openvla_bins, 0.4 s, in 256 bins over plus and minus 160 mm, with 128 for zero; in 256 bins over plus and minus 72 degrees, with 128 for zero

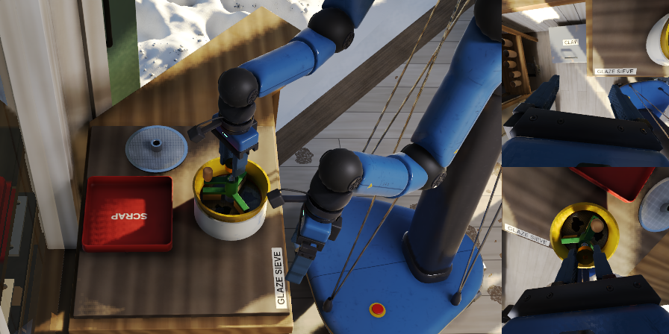R -38 -7 1736, -6 64 76, -62 -62 47, 31. L 87 168 1553, -30 73 62, 14 -61 78, 93. Camera 1507, 6 -64 -77

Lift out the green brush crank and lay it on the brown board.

128 75 160 117 125 149 0 128 127 129 128 128 128 124
